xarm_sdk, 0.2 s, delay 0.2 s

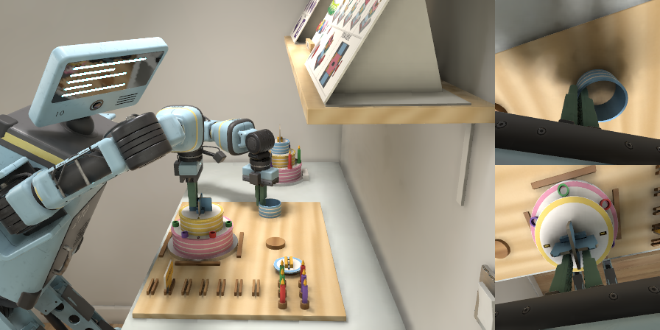R 405 22 156, 0 0 -100, 0 -100 0, 16. L 585 258 49, 0 0 -100, 87 -50 0, 3. Base. Camera 628 -1207 676, -5 95 -32, 100 5 -2
right.set_servo_cartesian([404.7, 21.7, 156.2, 179.9, -0.2, 0.0])
right.set_gripper_position(127)
left.set_servo_cartesian([584.9, 258.3, 49.3, 179.9, -0.3, 60.3])
left.set_gripper_position(26)
base.move(0.0, 0.0, 0.0)

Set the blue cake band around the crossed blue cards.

right.set_servo_cartesian([426.2, 11.2, 197.0, 179.9, -0.2, 7.6])
right.set_gripper_position(281)
left.set_servo_cartesian([564.9, 234.5, 109.2, 179.8, -0.2, 58.6])
left.set_gripper_position(35)
base.move(0.1, -0.1, 0.0)
